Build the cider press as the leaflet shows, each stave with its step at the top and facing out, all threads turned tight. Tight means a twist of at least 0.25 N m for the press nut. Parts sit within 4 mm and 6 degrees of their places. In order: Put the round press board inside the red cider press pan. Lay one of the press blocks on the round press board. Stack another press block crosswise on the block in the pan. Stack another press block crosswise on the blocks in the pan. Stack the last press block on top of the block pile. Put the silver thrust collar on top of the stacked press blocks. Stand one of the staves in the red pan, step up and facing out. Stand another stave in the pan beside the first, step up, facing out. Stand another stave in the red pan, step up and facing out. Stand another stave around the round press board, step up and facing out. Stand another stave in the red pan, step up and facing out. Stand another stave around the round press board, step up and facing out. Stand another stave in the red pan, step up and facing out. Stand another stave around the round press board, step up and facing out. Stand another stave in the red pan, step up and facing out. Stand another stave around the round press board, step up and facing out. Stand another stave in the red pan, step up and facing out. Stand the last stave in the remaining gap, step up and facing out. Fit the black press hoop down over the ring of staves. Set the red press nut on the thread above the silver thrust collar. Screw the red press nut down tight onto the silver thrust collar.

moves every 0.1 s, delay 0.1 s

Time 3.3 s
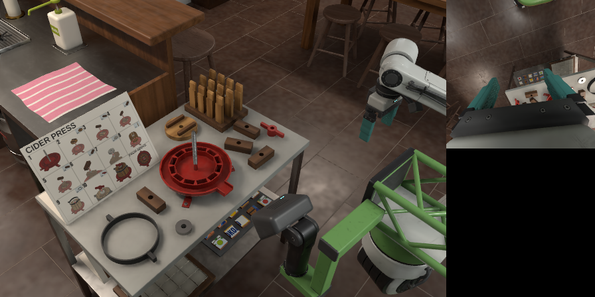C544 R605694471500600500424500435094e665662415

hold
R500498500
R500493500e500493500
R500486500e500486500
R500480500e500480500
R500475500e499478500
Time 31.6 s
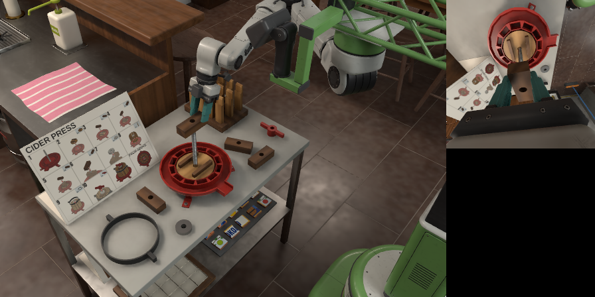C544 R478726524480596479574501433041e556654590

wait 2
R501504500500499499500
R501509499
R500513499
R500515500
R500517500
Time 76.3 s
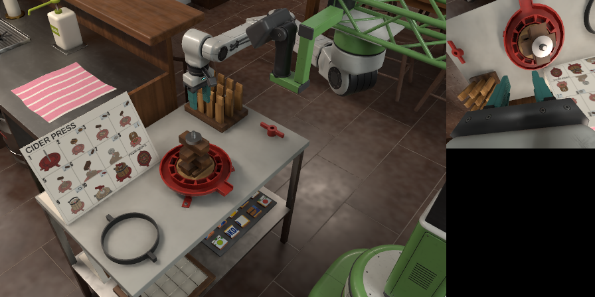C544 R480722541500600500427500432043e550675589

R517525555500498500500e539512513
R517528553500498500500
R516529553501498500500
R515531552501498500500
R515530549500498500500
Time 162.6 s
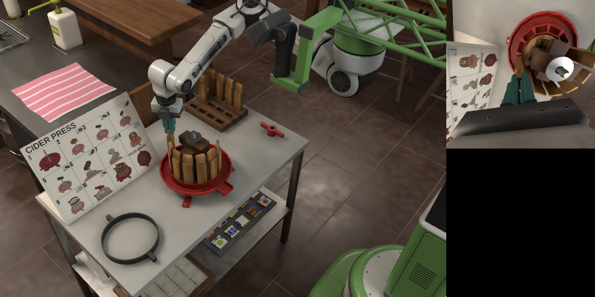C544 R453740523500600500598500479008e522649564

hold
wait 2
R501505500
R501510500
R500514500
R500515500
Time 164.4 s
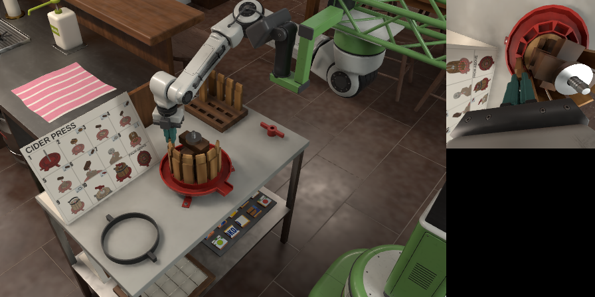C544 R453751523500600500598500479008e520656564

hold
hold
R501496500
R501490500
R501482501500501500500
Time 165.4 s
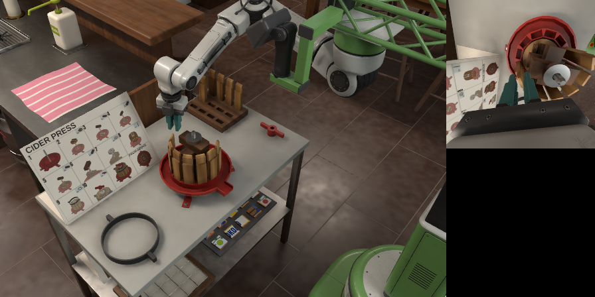C544 R458740530499600500593501463017e526648568

R536505553500534499500e538490529
R538507555500535499500e544502533
R538507555500536500503e546506532
R539508555500537500503e545502526
R538507554500536500503e543496520
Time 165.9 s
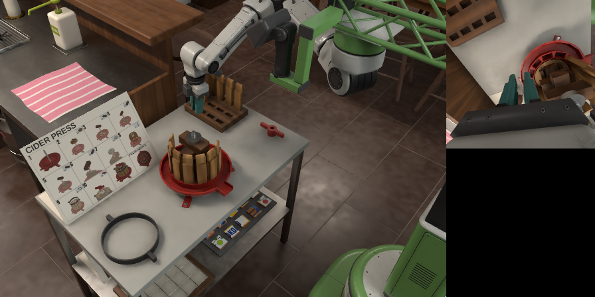C544 R477743558499600500553500415017e547645584

R538508555500536499500e541496516
R538508555500537499500e542501515
R538508555500537500500e546513517
R538508555500536500500e545512514
R538508555500536500500e539507509
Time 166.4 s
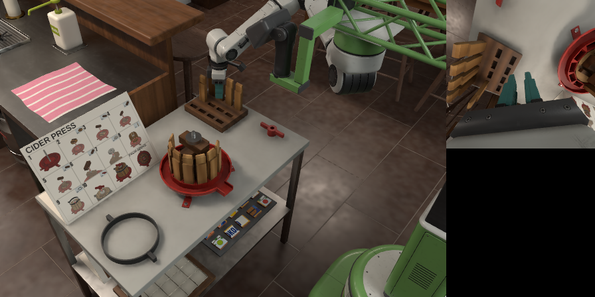C544 R497747588500600500487500401020e570646593

R535507551500533500500e531502505
R532506545500529499500
R524504535501524499500
R518503526501517500500
R511502517500511500500
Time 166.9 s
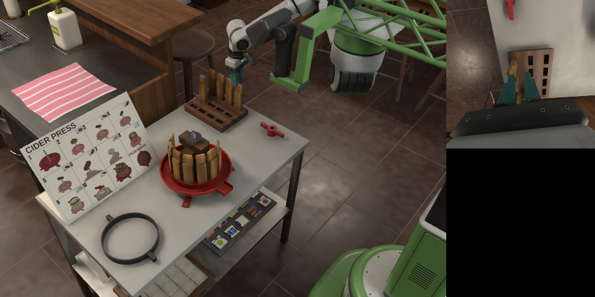C544 R513751611500600500438500421020e586649597

R506501509500506500500
R502500503
hold
R500500500500500500500
R500500500
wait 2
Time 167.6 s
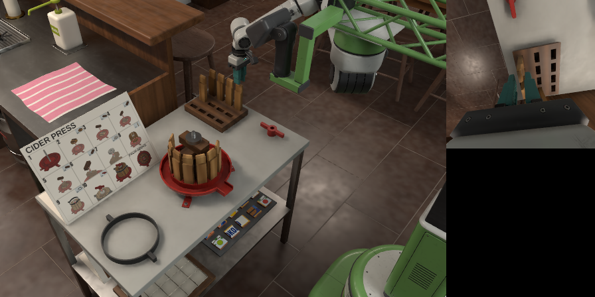C544 R516751615500600500432500427020e589650597

R500505501e497501500
R500512502
R499517502
R500519501500501500480
R500514501
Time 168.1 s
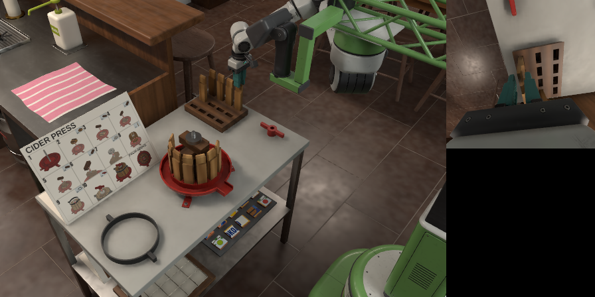C544 R516757616500600500432500427020e588653597

R500507500
R500502500
hold
hold
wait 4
R500494500
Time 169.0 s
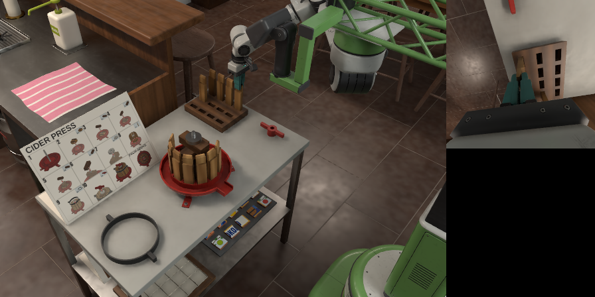C544 R516759616500600500431500427008e587656598

R500486500e501488498
R500471499500499500500e504478496
R499459496500497500500e507472494
R498453489500491500500e509471493
R495455480500483500500e512483496
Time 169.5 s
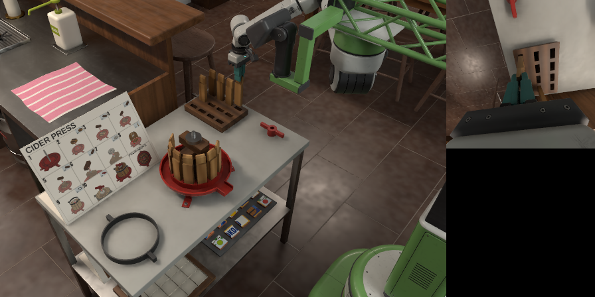C544 R515746615500600500434500425008e589648596

R492467468500473500500e509492498
R489481458500465500500e500494498
R487493448500457499500e491497499
R486501443500452499500e485500500
R484505440499451500500e480502500
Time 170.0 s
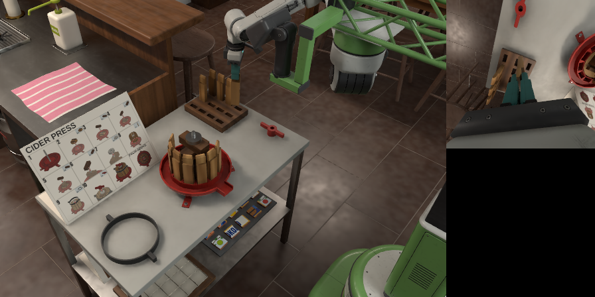C544 R510734593500600501490501401008e590642595

R484505440499451500500e476504500
R485504440499450500500e472505499
R485504440500450500500e467506497
R485504440500450500500e463508495
R485504440499450500500e461507493
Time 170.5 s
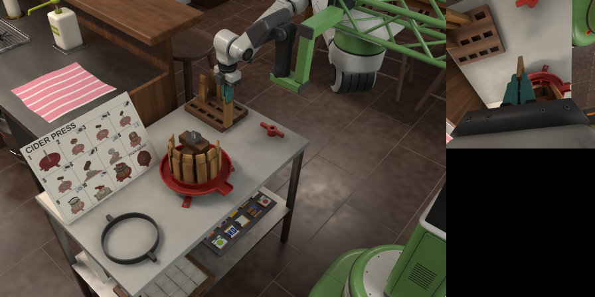C544 R502737561500600501573500432008e576644594

R485504442499452500500e458507490
R486504445500454500500e458507488
R488504452500460501500e463506487
R490503460499467500500
R493501471499476500500
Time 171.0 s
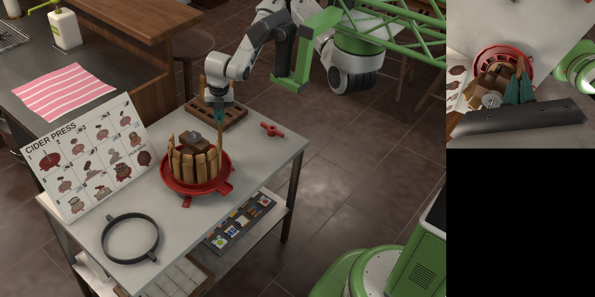C544 R495739533500600500600500508008e554648588

R495501480500483500500
R497500489500490500500
R498500494500495500500
hold
hold
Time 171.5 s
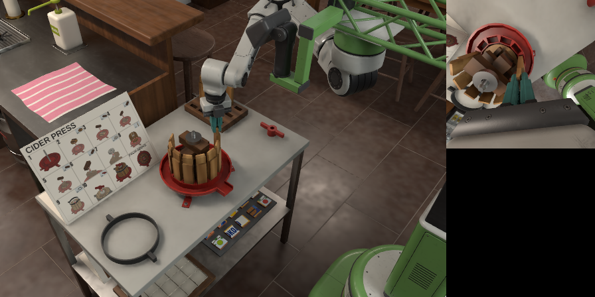C544 R493740525500600500595500531008e546649585

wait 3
R501505500
R502510499
R502514499
R501515500e496507499
R500515500
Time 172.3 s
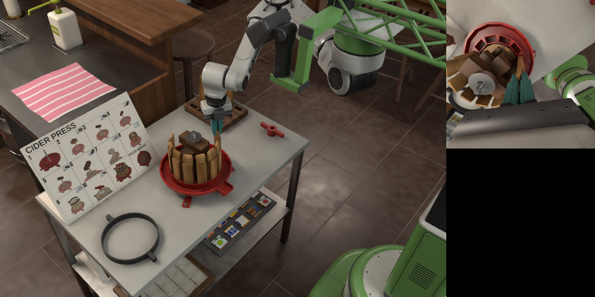C544 R493743525500600500595500531008e546652585

R500515500
R500511500
R500507500
hold
hold
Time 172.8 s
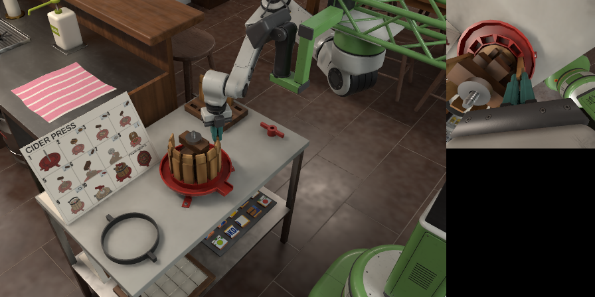C544 R493750525500600500595500531008e544657585

hold
R500500500500500500510
R500500500500500500509
hold
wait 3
R501496500
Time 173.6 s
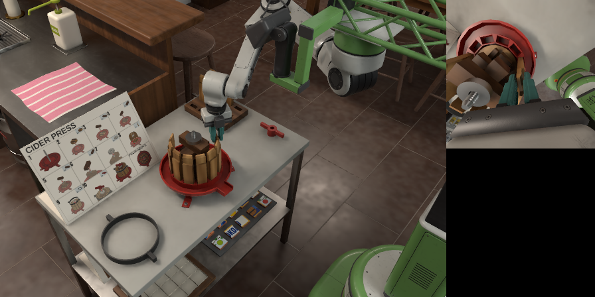C544 R493750525500600500595500531017e544657585

R501490500
R500483502
R500477504500499500500
R502478515500498500500
R505485531500495500500e526484510
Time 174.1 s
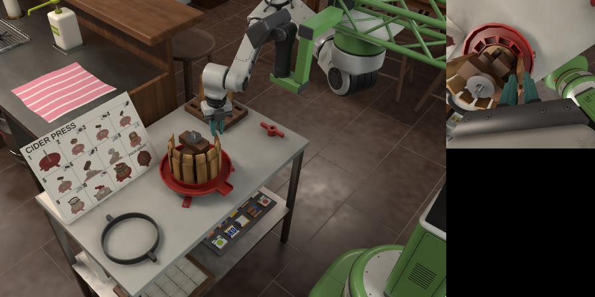C544 R493744526500600500595500531017e546652585

R506494547500493500503e533489513
R508501558500492500500e539496515
R509506564500491500500e540501515
R509507566500490500500e538503513
R508508565500490500500e533504510
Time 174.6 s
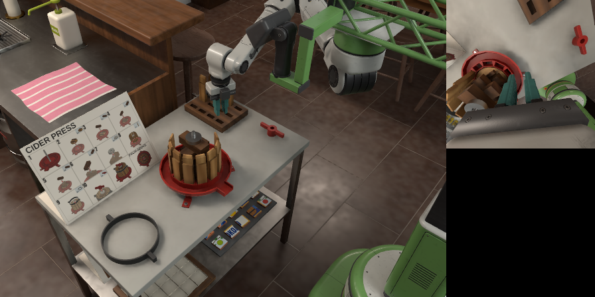C544 R497741551500600500590500543020e564648592

R509509565500490500500e530506508
R509509565500490500500e525507506
R509508566500490500500e521509505
R509508566501490500500e515510504
R509508566501490500500e512513504
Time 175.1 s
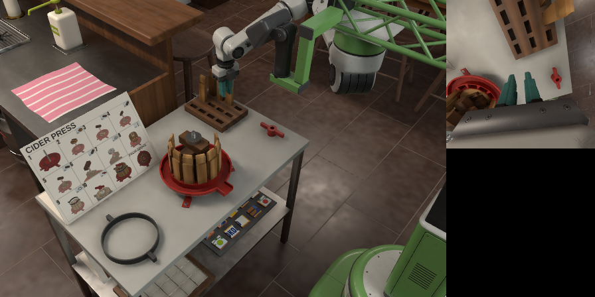C544 R501746586500600499581500559020e579652596

R508508562500491500500e508513503
R507508558500492501500e504513502
R506506548501493501500
R505504536501494500500
R503502523501496500500
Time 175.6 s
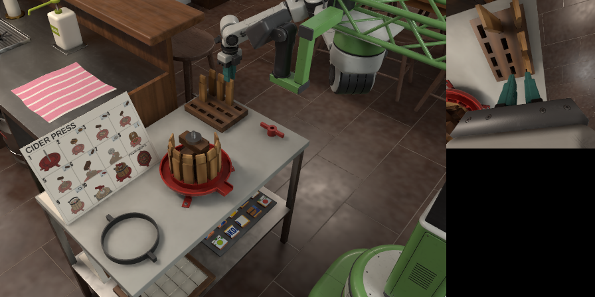C544 R506750620500600499570501571020e583659598

R501502512
R500500506500499500500
hold
hold
hold
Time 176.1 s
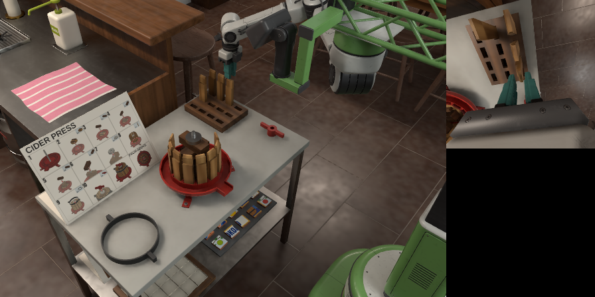C544 R506751625500600499568501573020e582661598

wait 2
R501505498
R501512497
R500518497
R500519498500500500480e496508500
R501514499e498506500
